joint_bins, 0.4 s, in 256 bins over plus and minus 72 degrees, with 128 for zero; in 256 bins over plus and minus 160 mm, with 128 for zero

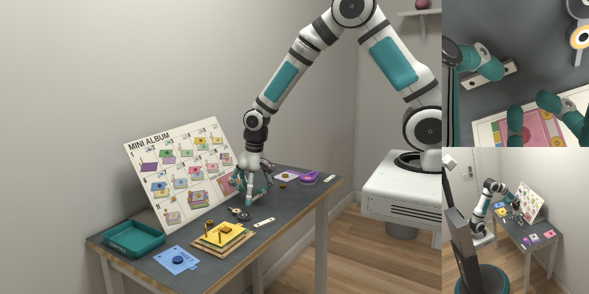R joints -10 26 117 1 29 -1, 552 88 849, 13 3 -99, 98 16 13, 42, tips 0 -29 133, 113 -37 129, 17 23 133, -17 23 133, -112 -36 129. Torso joints 630. Base. Camera -28 1002 1339, 58 -76 -29, -81 -58 -7

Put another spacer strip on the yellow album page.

134 139 118 127 138 117 68 128 128 128 128 128 128 128 128 128 128 128 128 128 128 128 128 128 128 128
